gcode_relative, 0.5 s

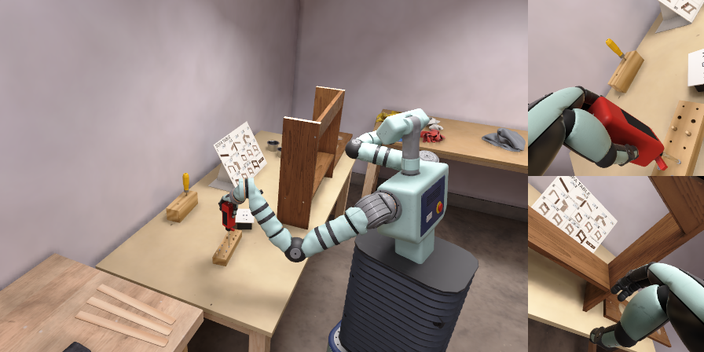R 429 -391 1017, 26 0 -97, 97 0 26, 50, tips 12 8 104, 18 70 105, 3 70 106. L 586 464 937, 8 -1 -100, -100 -1 -8, 37, tips 12 -16 105, 17 -67 106, 3 -65 106. Base. Camera -349 1306 1787, 59 -66 -47, -73 -68 4

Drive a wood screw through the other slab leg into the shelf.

T1 G91 G1 X0.1 Y0.1 Z0.0 A0.0 B0.0 C0.0 S50.2
T2 G91 G1 X-0.4 Y0.4 Z26.9 A0.0 B0.0 C0.0 S22.6
T2 M100 (thumb) 2.2 -0.2 0.0
T2 M100 (middle) -0.1 -1.3 1.0
